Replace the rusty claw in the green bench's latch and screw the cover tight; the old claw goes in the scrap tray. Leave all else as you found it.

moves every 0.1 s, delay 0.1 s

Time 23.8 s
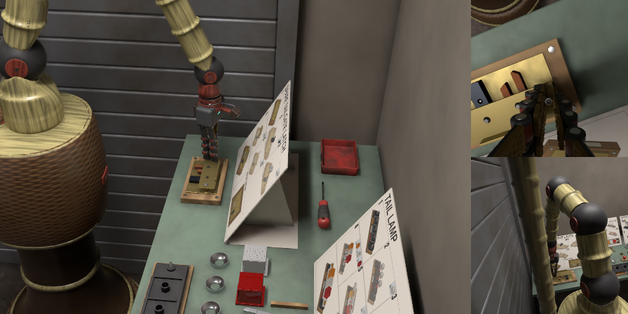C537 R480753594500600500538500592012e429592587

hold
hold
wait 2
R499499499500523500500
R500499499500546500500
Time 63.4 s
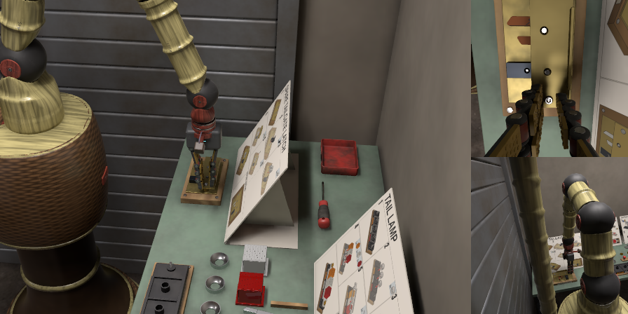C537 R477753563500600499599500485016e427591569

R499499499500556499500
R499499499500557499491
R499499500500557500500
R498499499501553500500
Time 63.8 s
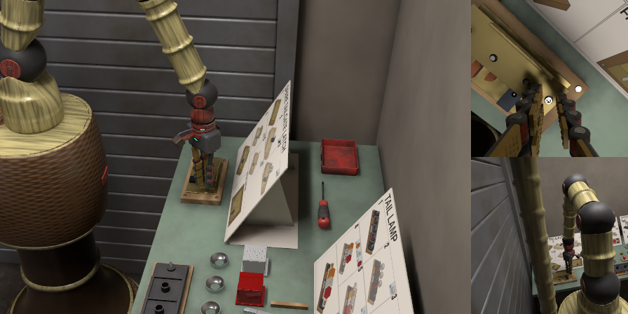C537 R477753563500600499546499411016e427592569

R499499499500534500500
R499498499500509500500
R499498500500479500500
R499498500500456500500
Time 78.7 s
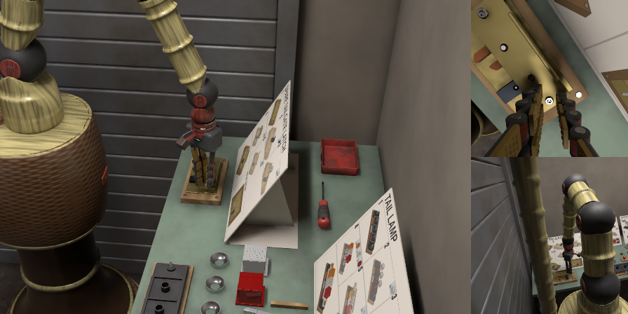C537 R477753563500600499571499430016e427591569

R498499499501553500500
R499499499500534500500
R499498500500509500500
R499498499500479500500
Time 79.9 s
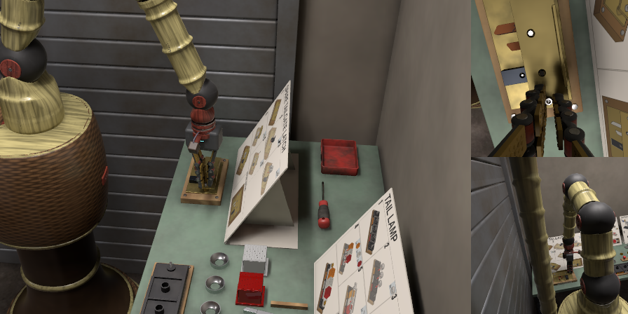C537 R477753563500600500599500487008e427591569

R498498500500443501508
R498498500500443501500
R498498500500446500500
R498498500500466500500
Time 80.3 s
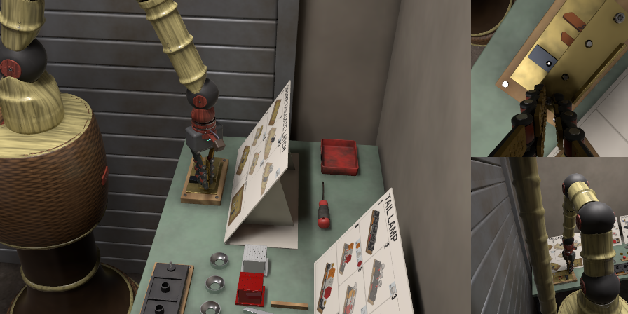C537 R477753563500600500576500565008e427591569

R498497500500487500500
hold
hold
hold
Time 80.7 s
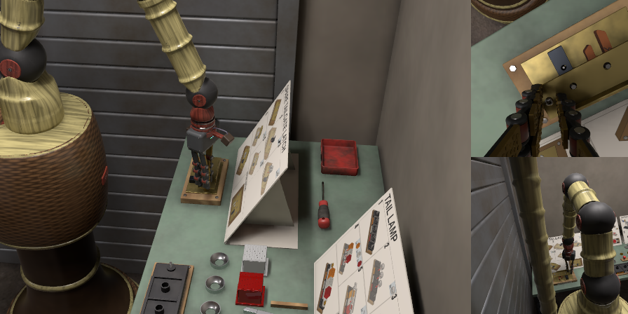C537 R477752563500600500552500585016e427591569

hold
hold
R499498499500523500500
R500499499500547500500
R500499499500557499500
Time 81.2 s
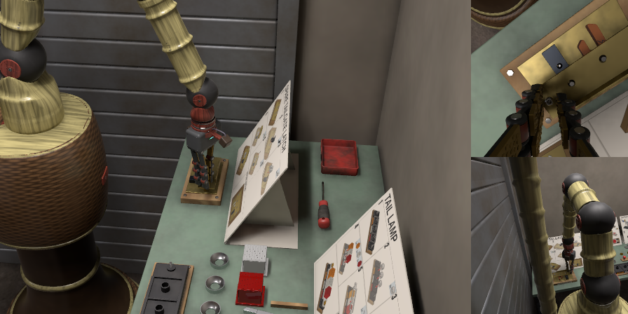C537 R477752563500600500570501571016e427591569

R499499499500557499500
R499499499500557499500
R499499499501557500500
R499499499501557500500
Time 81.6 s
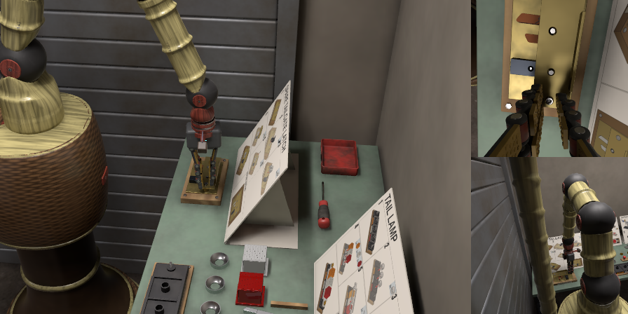C537 R477753563500600499600500495016e427591569

R499499499500557500500
R499499499500557500500
R499499499500557500491
R499499499500557499500
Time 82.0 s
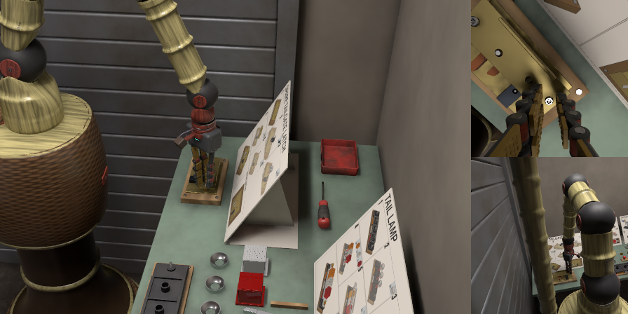C537 R477753563500600500563500423016e427592569

R498499499500553499500
R498498500500533500500
R499498500500509500500
R500498500500479500500
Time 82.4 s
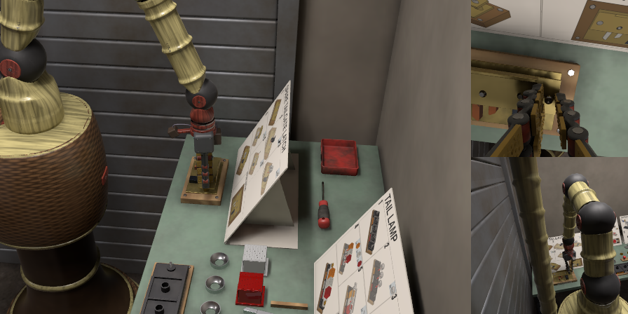C537 R477753563500600499508499400010e427592569

R499499499500456500500
R499499500500445501500
R499499500500443501500
R499499500500442500500
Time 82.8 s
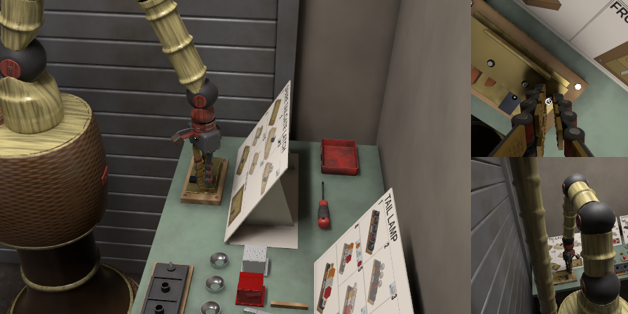C537 R477753563500600500573500431008e427592569

R499499500500442500500
R499499500500443500500
R498499500500443500500
R498499500500443500500
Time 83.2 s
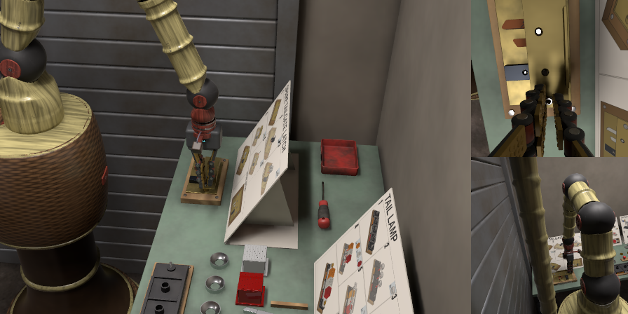C537 R477753563500600500600500498008e427591569

R498499500500443500508
R498499500499443500500
R498499500499447500500
R498498500500466501500
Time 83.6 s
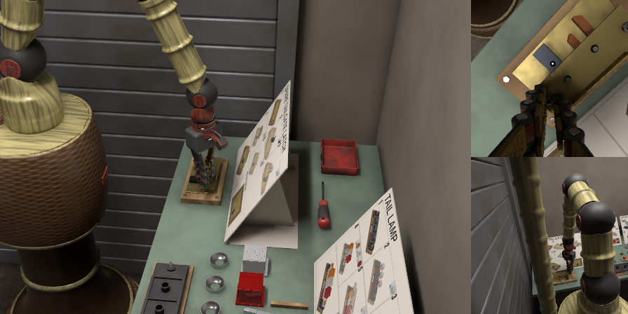C537 R477753563501600499569500573008e427591569

R498497500500491501500
R500497499500521500500
R500498499500545499500
R500499499500555499500
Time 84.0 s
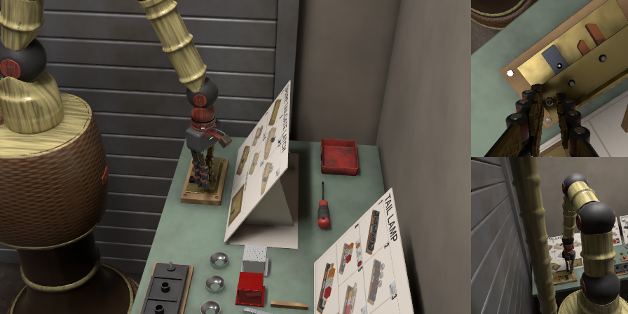C537 R477752563500600499577500564016e427591569

R500499499500557499500
R500499499501557500500
R499499499501557500500
R499499499500557500500
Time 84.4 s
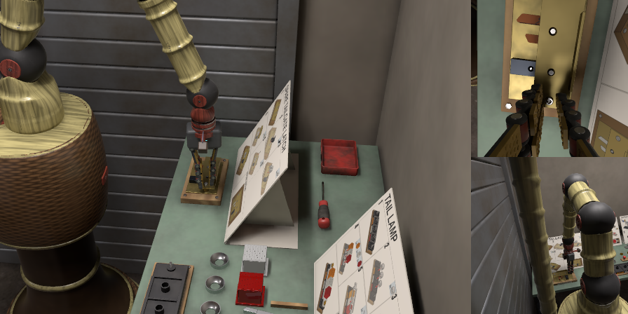C537 R477753563500600500600500496016e427591569

R499499499500557500500e505501500
R499499499500557499500
R499499499500557499491
R498499499500557500500
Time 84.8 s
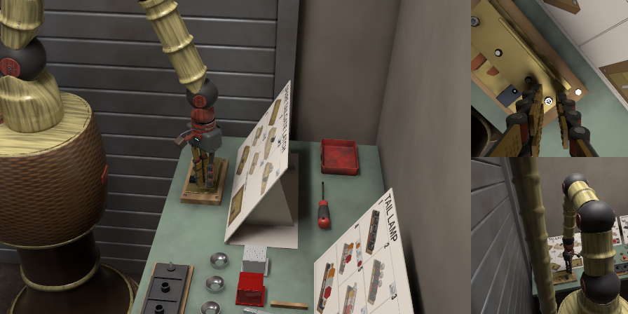C537 R477753563500600500555499417016e427591569

R498498499500553500500
R499498500500534500500
R499498500500509500500
R499498500500479500500
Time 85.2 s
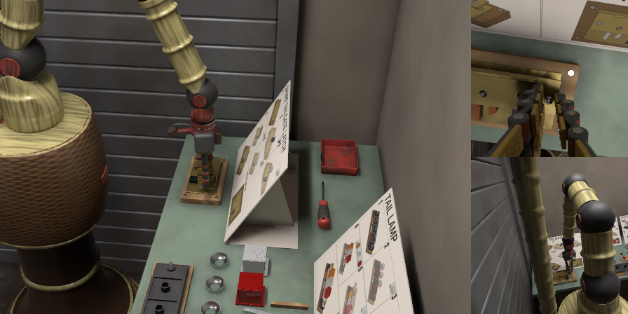C537 R477753563500600499508499400010e427591569

R499499499500456500500
R499499500500445500500
R499499500500443500500
R499499500500443501500
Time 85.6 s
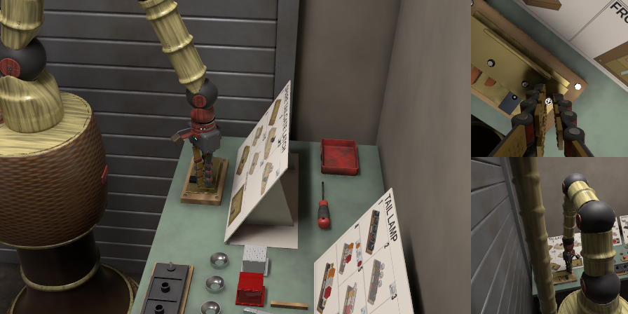C537 R477753563500600500573499432008e427591569

R499499500500443501500
R498499500500443500500
R498499500500443500500
R498499500500443500500
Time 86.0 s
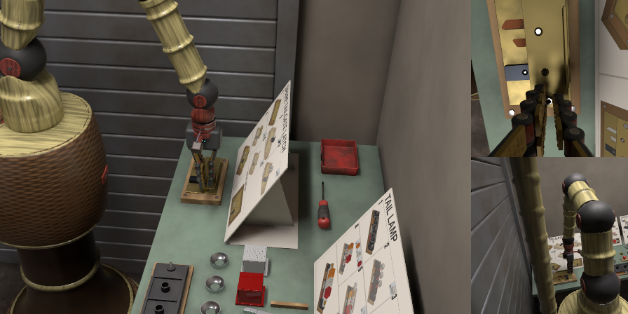C537 R477753563500600500600500498008e427591569

R498499500500443500508
R498499500500443500500
R498498500499446500500
R498498500499466500500
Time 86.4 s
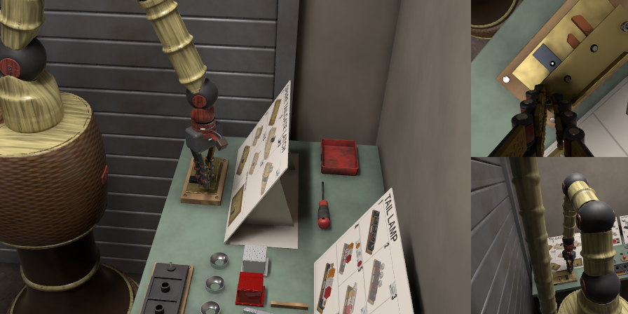C537 R477753563500600500569500573008e427591569

R498498500500487500500
hold
R500498499
hold
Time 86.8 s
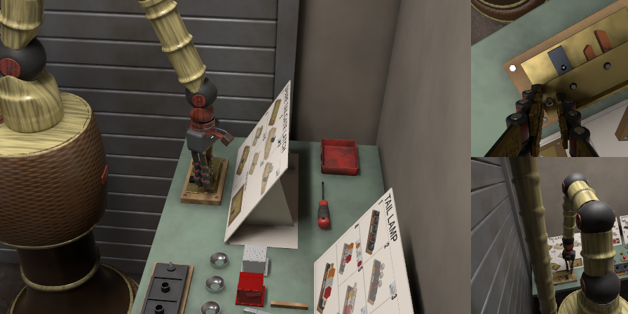C537 R477752563500600500552500585016e427591569

hold
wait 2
R499498499500524500500
R499499499500547500500
R499499499500556500500
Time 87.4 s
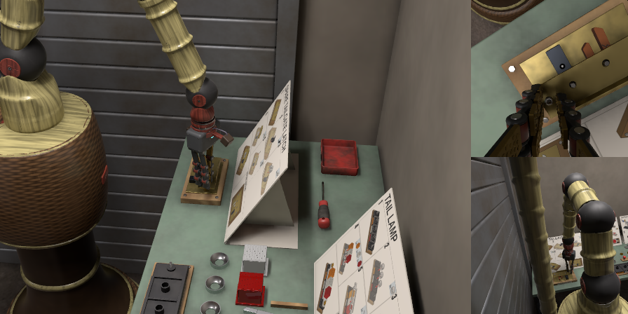C537 R477752563500600500563500578016e427591569

R499499500500556500500
R500499499500557499500
R500499499500557499500
R499499499500557500500
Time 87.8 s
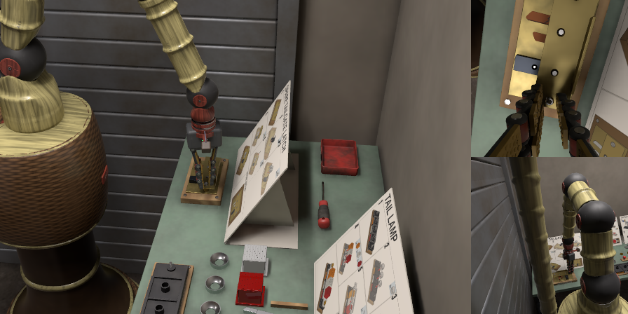C537 R477753563500600499600500506016e427591569

R498499499501557500500
R499499499501557499500
R499499499500557499491
R498499500500557500500
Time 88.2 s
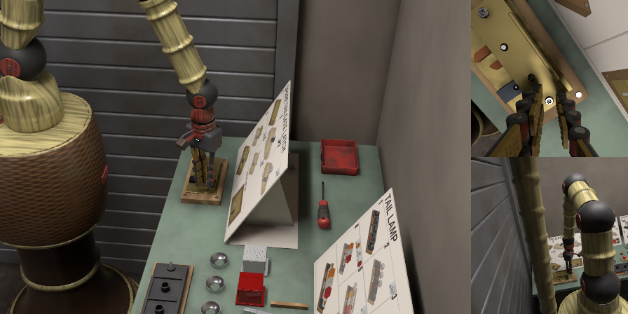C537 R477753563501600500564500423016e427591569

R498499500500553500500
R499498499500534500500
R499498499500509500500
R499498499500479500500
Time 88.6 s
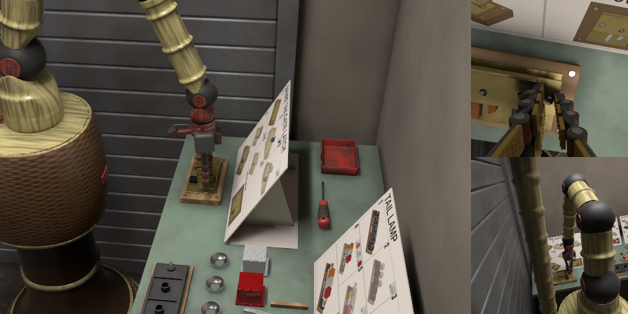C537 R477753563500600499509499400010e427591569

R499498499500456500500
R499498500500445500500
R499498500500443501500
R499498500500443501500
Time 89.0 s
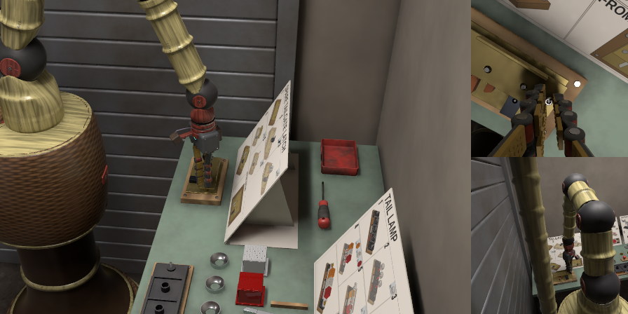C537 R477753563500600500557499418008e427591569

R499498500500442500500
R498498500500442500500
R498498500500443500500
R498498500500443500500
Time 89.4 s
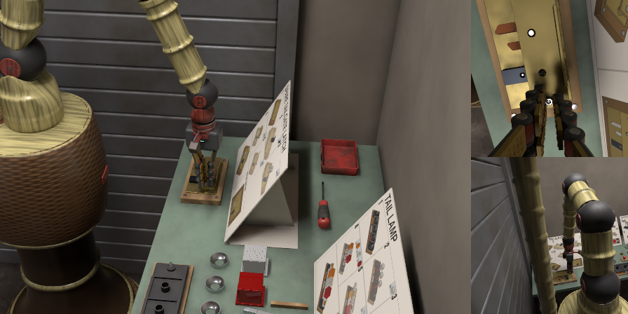C537 R477753563500600500600500499008e427591569

R498498500500443500508
R498498500499443500500
R498498500499447500500
R498497500500467500500
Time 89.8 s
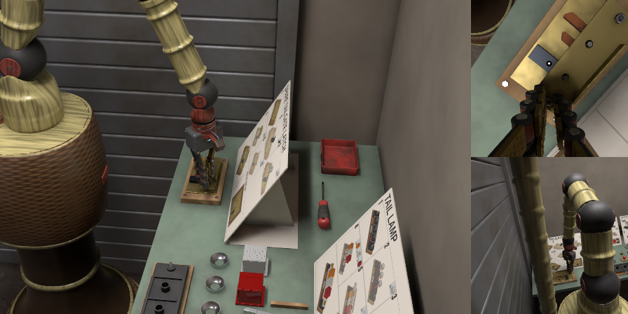C537 R477753563500600500575500566008e427591569

R498497500500491501500
R499497500500521500500
R500498499500544500500
R500499499500555500500
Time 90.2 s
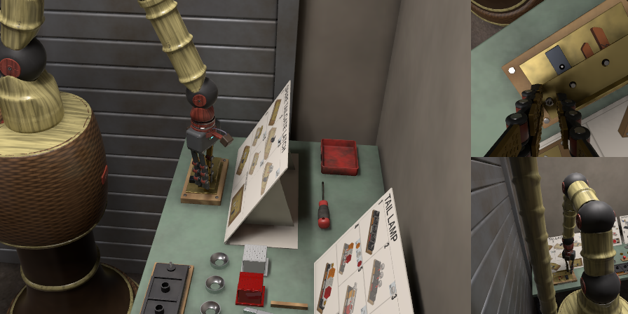C537 R477752563500600499563500577016e427591569

R500499499500557499500
R499499499500557499500
R499498499500557499500
R499499499501557500500
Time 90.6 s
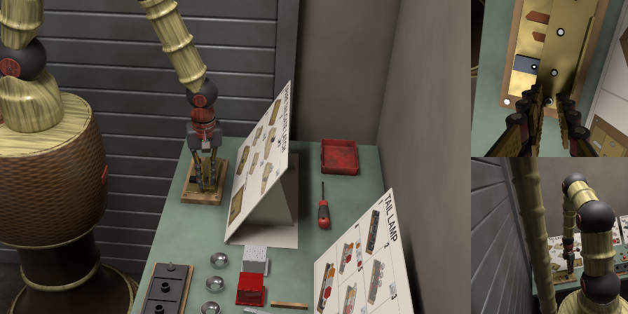C537 R477752563500600499600500507016e427591569

R499499499501557500500
R499499499500557500500
R499499499500557500491
R498499499500557499500
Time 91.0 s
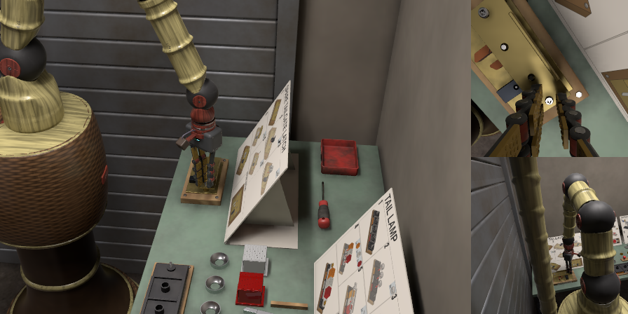C537 R477753563500600500564500423016e427591569

R498499499500554499500
R499498500500534500500
R499498500500509500500
R500498499500479500500
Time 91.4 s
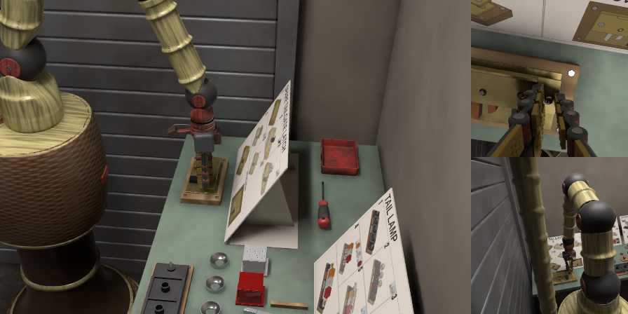C537 R477753563500600499509499400010e427591569

R500498499500455500500
R500498500500445500500
R499498500500443500500
R498498500500443500500
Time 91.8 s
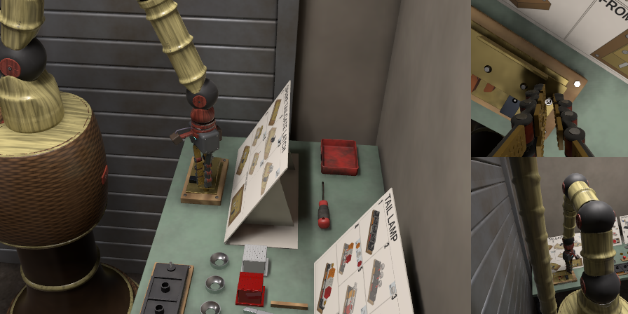C537 R477753563500600500565500424008e427591569

R498498500500443501500
R498498500499443501500
R498498500500443500500
R498498500500443500500
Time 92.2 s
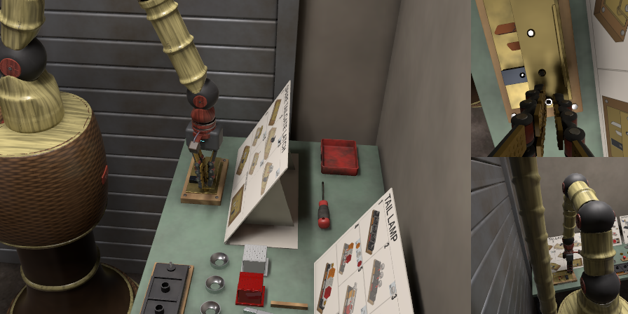C537 R477753563500600500599500488008e427591569

R498498500500443500507
R498498500500443500500
R498498500500447500500
R498497500499466500500
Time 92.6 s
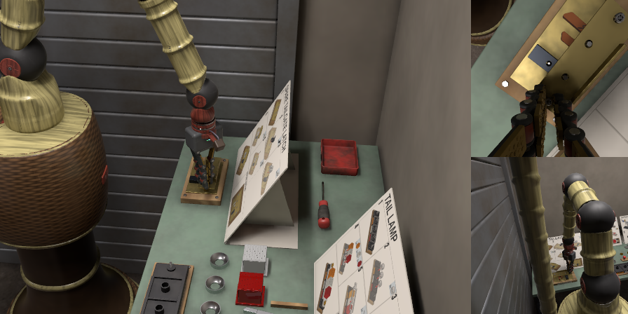C537 R477753563500600500569500573008e427591569

R498497500499487500500
R499497500500498500500
hold
hold
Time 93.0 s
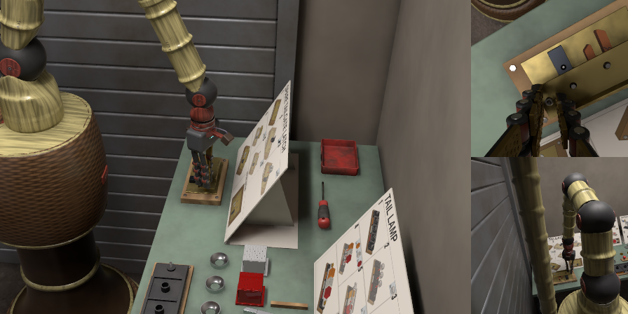C537 R477752563500600499553500585015e427591569

R499499499
hold
hold
hold
R499499500500523500500
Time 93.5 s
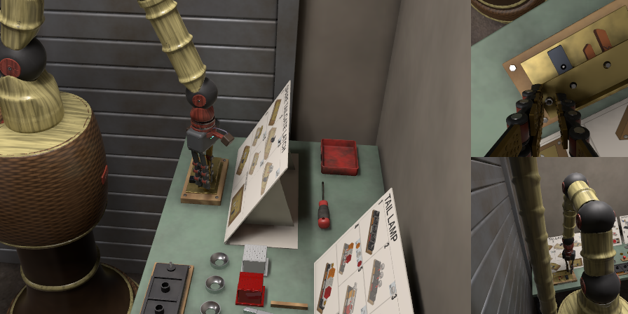C537 R477752563500600500553500585015e427591569

R500499499500546500500
R500499499500556500500
R499499499500557499500
R499499499500557499500
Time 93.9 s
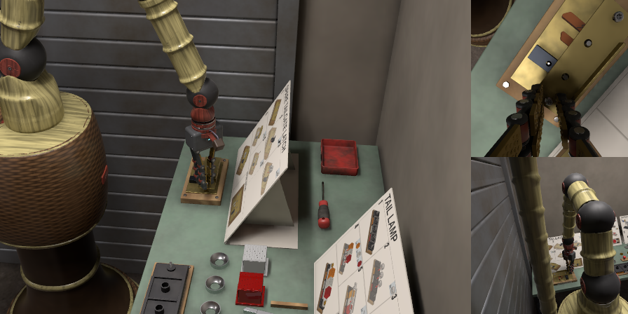C537 R477753563500600499593500537015e427591569

R499498499501557500500
R499498499501557500500
R499499499500557500500
R499499499500557500500
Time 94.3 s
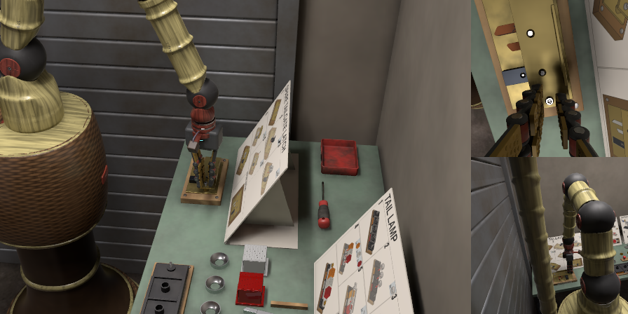C537 R477752563500600500594500465015e427591569

R499499500500557499492
R499499500500557499500
R498499499500553500500
R499498499500534500500
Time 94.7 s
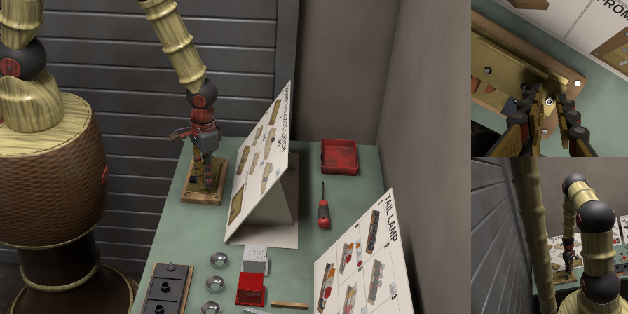C537 R477753563500600499537499407015e427591569

R499498499500509500500
R499498499500479500500
R499498500500455500500
R499498500500445500500
